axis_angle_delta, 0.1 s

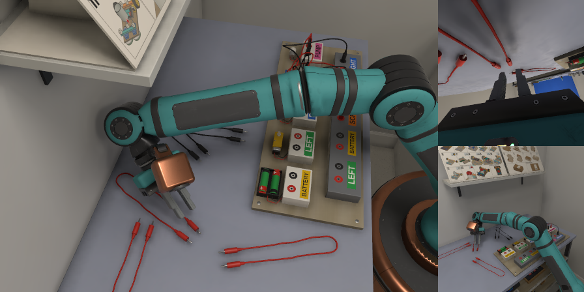R 864 122 48, -52 56 -65, -74 -68 0, 22. Camera 797 587 852, -1 -63 -78, -100 1 0

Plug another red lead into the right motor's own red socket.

position: -0.9 1.0 -1.6; rotation: -0.02 -1.00 0.06 0.3
